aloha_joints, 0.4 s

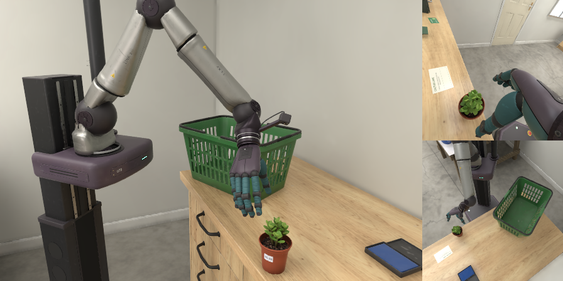R joints -9 36 7 103 -60 54 154, 565 -2 180, 33 0 -94, 0 -100 0, 96, tips 15 -13 123, 21 106 124, 4 106 125, -12 107 121, -27 102 103. Torso joints 842. Camera 713 -664 527, -38 88 -28, 92 40 0
[-0.161, 0.622, 0.122, 1.793, -1.052, 0.938, 2.692, 1.00, 0.015, -0.013, 0.123, 0.021, 0.106, 0.124, 0.004, 0.106, 0.125, -0.012, 0.107, 0.121, -0.027, 0.102, 0.103, 0.842]

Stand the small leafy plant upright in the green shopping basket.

[-0.179, 0.824, 0.066, 1.690, -1.122, 0.857, 2.781, 1.00, 0.015, -0.010, 0.123, 0.021, 0.103, 0.125, 0.004, 0.104, 0.125, -0.012, 0.104, 0.121, -0.028, 0.101, 0.104, 0.841]
